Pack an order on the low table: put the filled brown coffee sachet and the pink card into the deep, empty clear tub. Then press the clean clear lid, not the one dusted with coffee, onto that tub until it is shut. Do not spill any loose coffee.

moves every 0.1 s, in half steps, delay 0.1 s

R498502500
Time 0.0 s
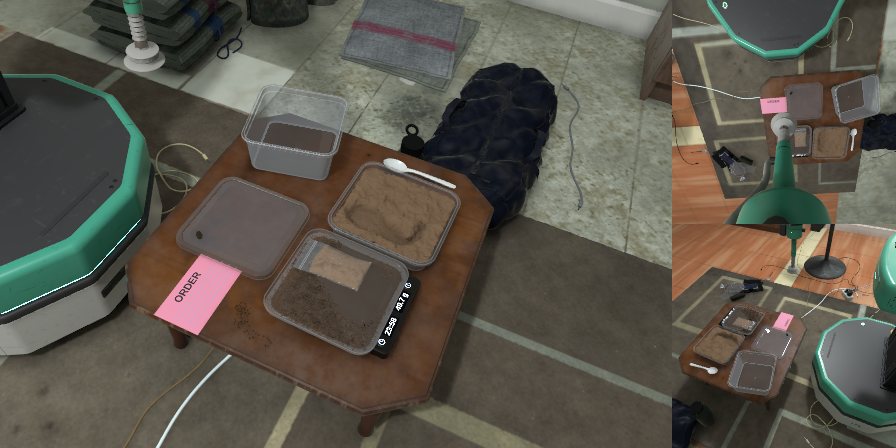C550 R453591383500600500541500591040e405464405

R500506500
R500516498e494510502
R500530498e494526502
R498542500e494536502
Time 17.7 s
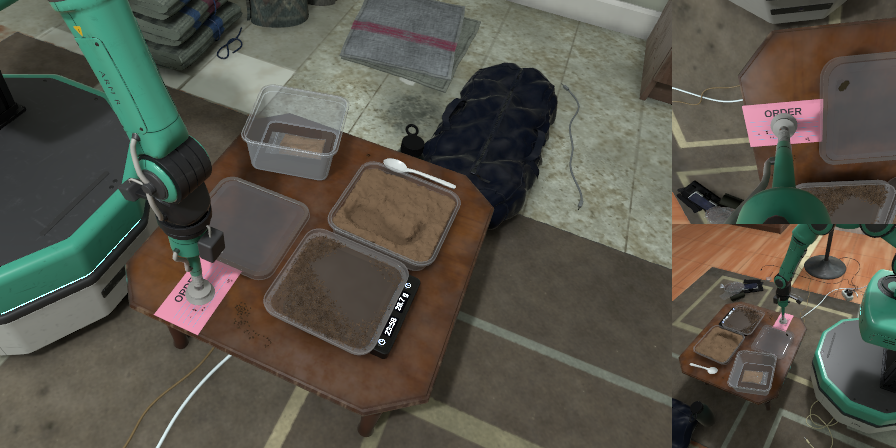C550 R462683364500600500542500591040e430545384

R498506500
R498504500500502500460
hold
hold
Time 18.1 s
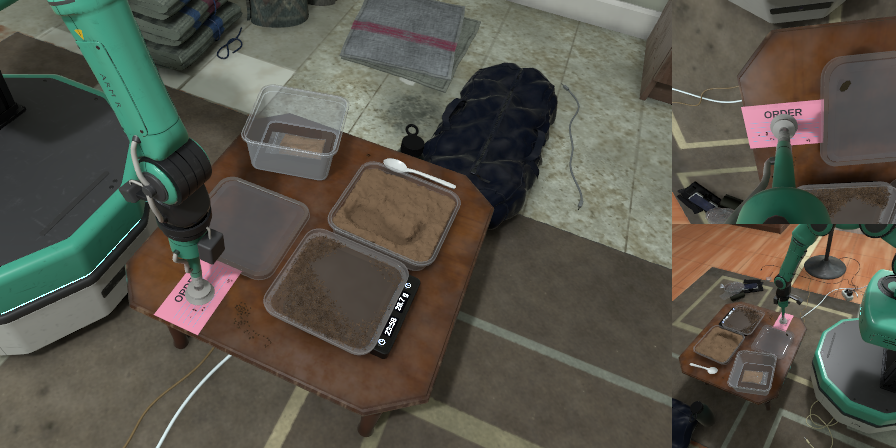C550 R462683364500600500542500591040e430546384

hold
hold
hold
hold
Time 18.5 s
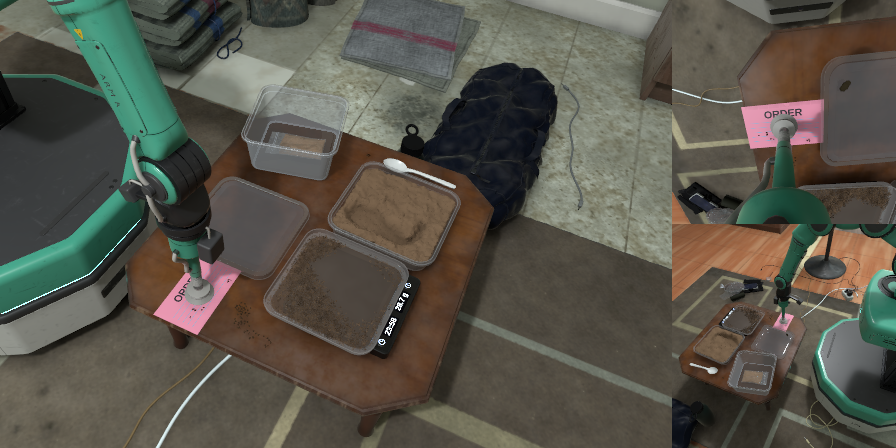C550 R461683364500600500542500591000e430546384

hold
R500500496
R498498492
R494492484
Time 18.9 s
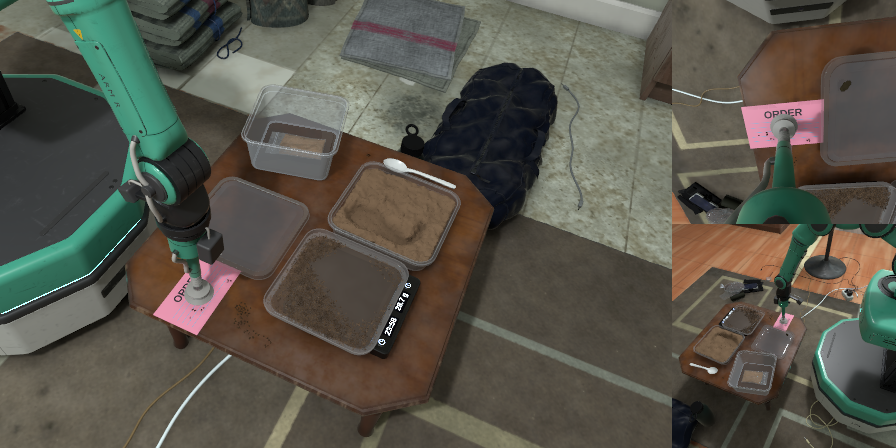C550 R461683364500600500542500591000e430546384

R491486478
R494464484
R498440494
R500418500
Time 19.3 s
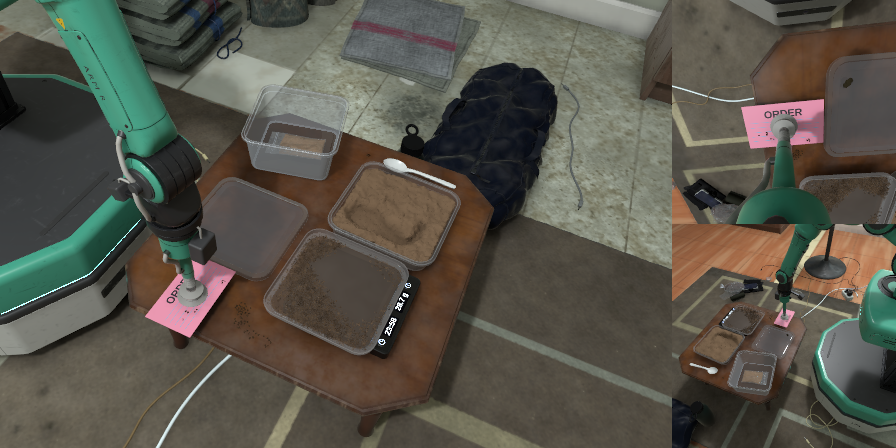C550 R460677361500600500542500591000e428542382

R502410508
R511412530502496502500
R521424553502492502500
R530450575502492502500
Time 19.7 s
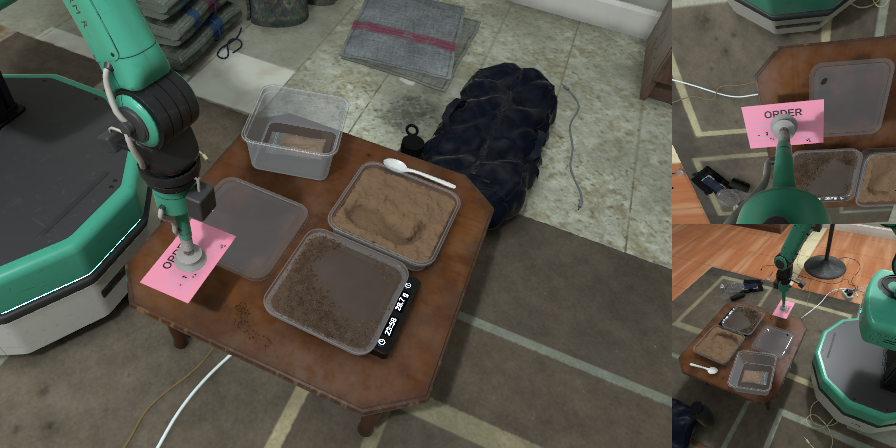C550 R462658365500600500541500591000e424527387

R534474587502492500500
R537492595502492500500
R537498597502492500500
R537502597500492500500
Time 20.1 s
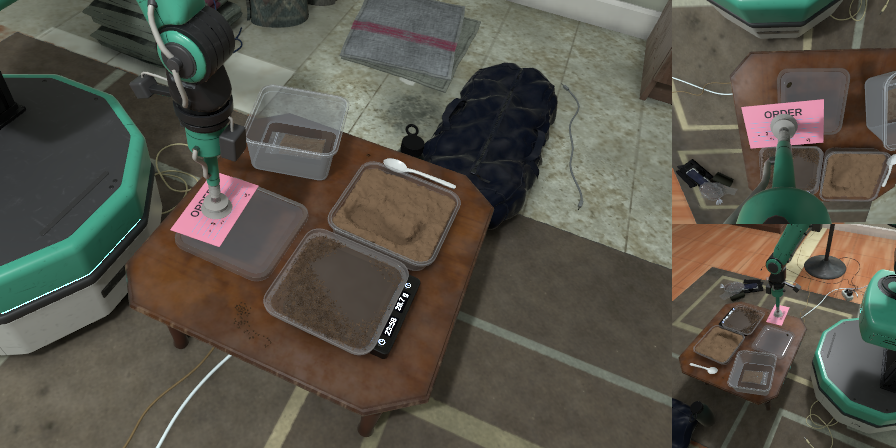C550 R469652384500600500535500594000e426520399

R539502595502492500500
R539502597502492500500
R539502597502492498500
R537502597502492498500
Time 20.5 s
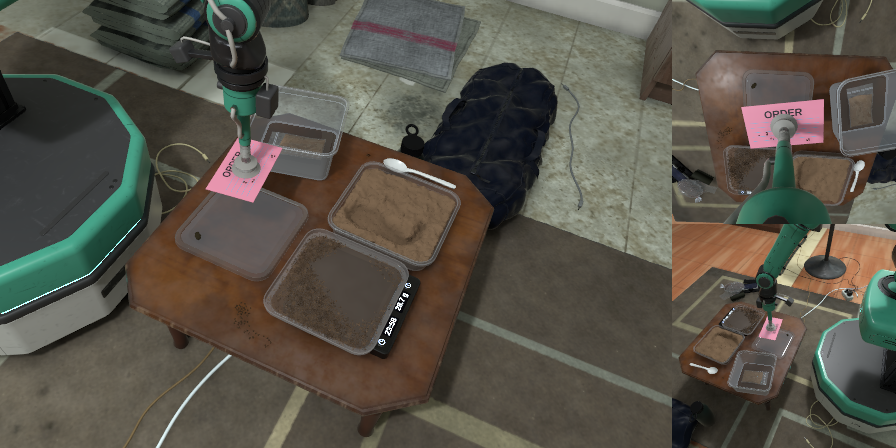C550 R478652405499600499529501596000e431521411

R537502595502492500500
R539500595502492500500
R539502597502492500500
R537502595502492498500
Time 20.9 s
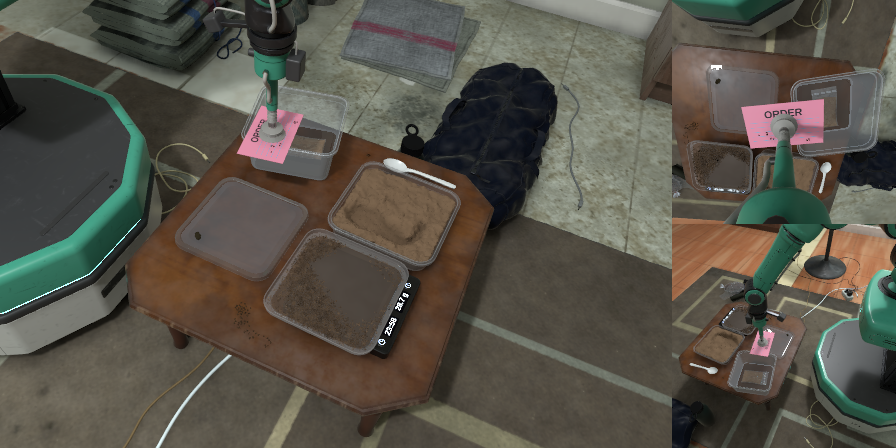C550 R486652426499600500523501597000e434525423

R535502591502494498500
R530508577
R526514561502498500500
R515520538
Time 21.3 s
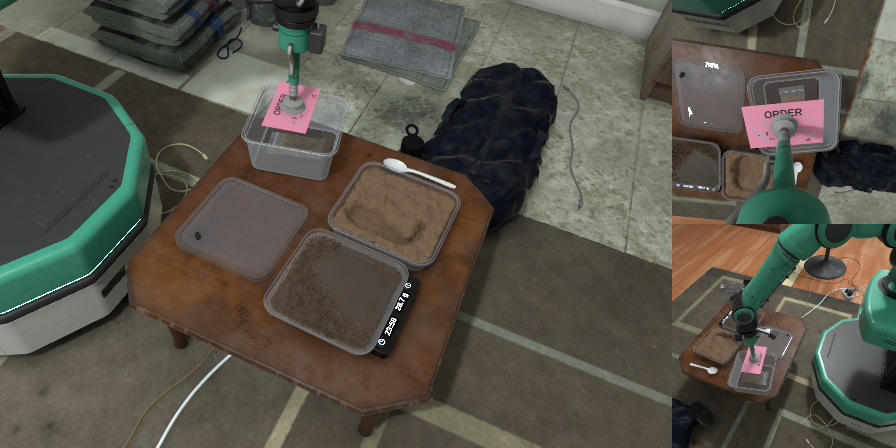C550 R494653444499600500520500598000e437530434

R509522520
R502518506
R502508502500500498500
hold
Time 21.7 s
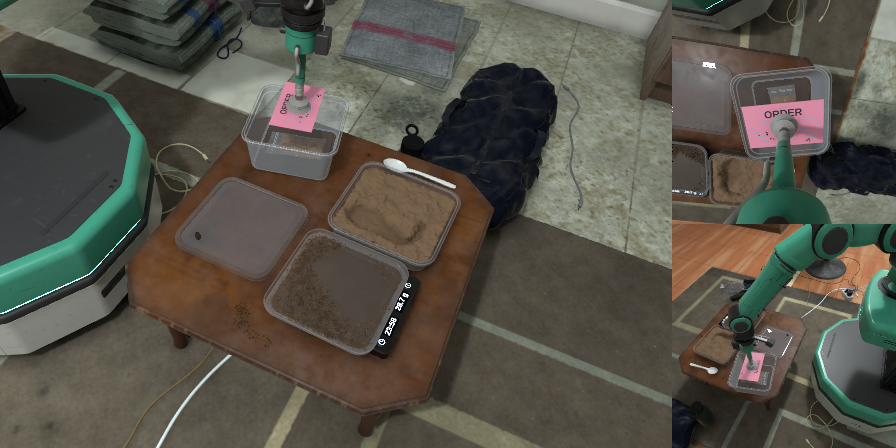C550 R495657449500600500520500598000e439535437

hold
R498500498
hold
hold
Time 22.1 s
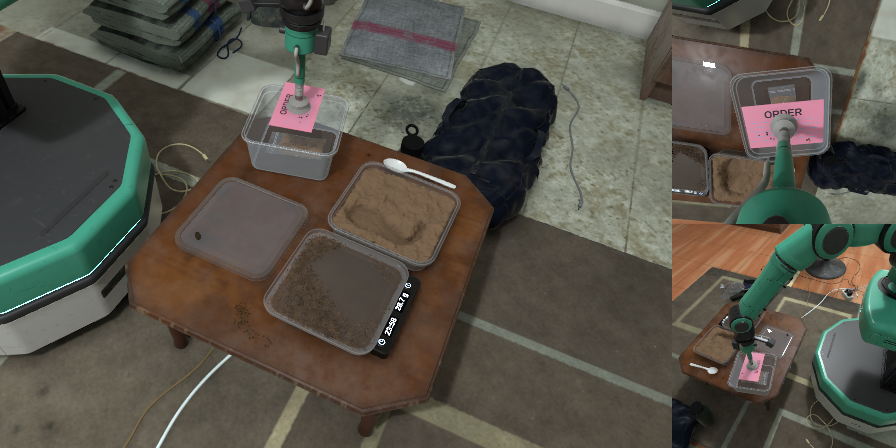C550 R495657449500600500520500598000e438535437

R500518500
R500536500
R498554498
R500562498
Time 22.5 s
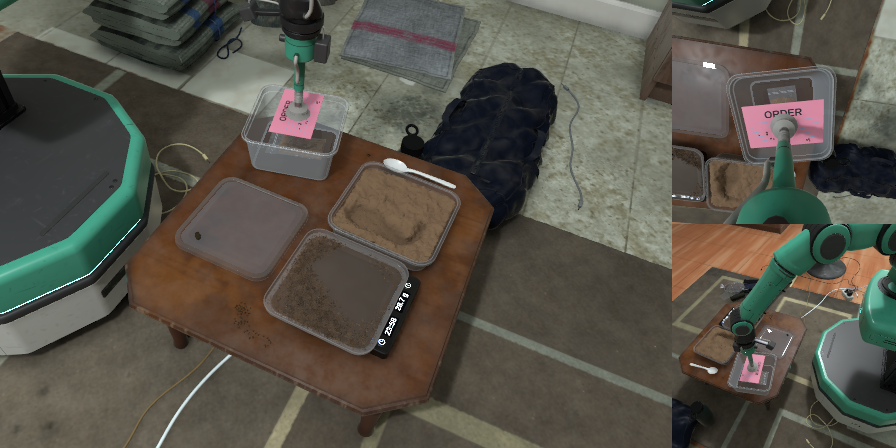C550 R495662449500600500520500598000e439538437

R500566500
R500560500
R500544500
R502530500
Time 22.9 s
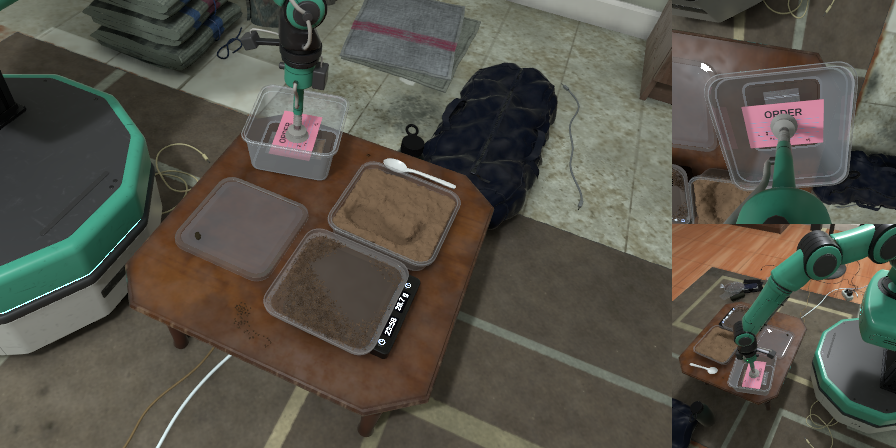C550 R495675448499600500520500598000e442549437

R502518500
R500512500500500500530
hold
hold
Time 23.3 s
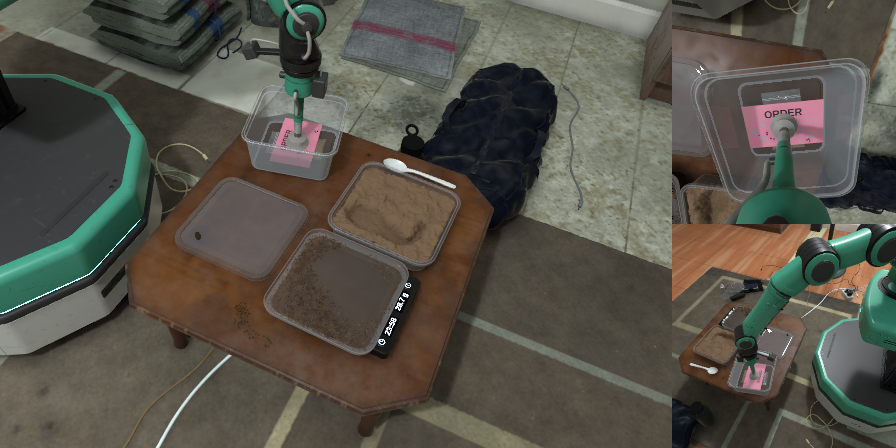C550 R495678448500600500520500598000e442553438

hold
hold
hold
hold
